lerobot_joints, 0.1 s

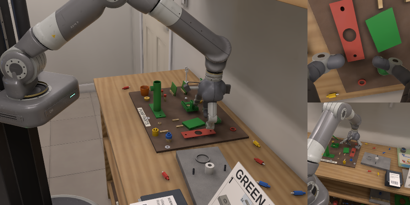R joints -19 47 8 81 -23 65 -100, 636 258 58, -5 0 -100, -35 94 1, 48, tips 0 -37 158, 30 122 159, 0 34 160, -30 122 159. Torso joints 740. Camera 818 -793 675, -31 83 -46, 94 35 0
{"j1.pos": -18.5, "j2.pos": 46.8, "j3.pos": 7.9, "j4.pos": 81.1, "j5.pos": -23.4, "j6.pos": 64.6, "j7.pos": -100.4, "grip.pos": 31, "thumb_x.pos": 0.0, "thumb_y.pos": -36.7, "thumb_z.pos": 158.0, "index_x.pos": 30.3, "index_y.pos": 122.2, "index_z.pos": 159.3, "middle_x.pos": 0.0, "middle_y.pos": 34.3, "middle_z.pos": 160.2, "ring_x.pos": -30.3, "ring_y.pos": 122.2, "ring_z.pos": 159.2, "t1.pos": 740.1}

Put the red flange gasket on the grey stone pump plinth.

{"j1.pos": -18.1, "j2.pos": 49.6, "j3.pos": 8.9, "j4.pos": 77.5, "j5.pos": -27.7, "j6.pos": 69.3, "j7.pos": -112.5, "grip.pos": 32, "thumb_x.pos": 0.0, "thumb_y.pos": -36.0, "thumb_z.pos": 158.4, "index_x.pos": 30.3, "index_y.pos": 125.4, "index_z.pos": 156.1, "middle_x.pos": 0.0, "middle_y.pos": 34.7, "middle_z.pos": 160.5, "ring_x.pos": -30.3, "ring_y.pos": 125.4, "ring_z.pos": 156.1, "t1.pos": 740.1}
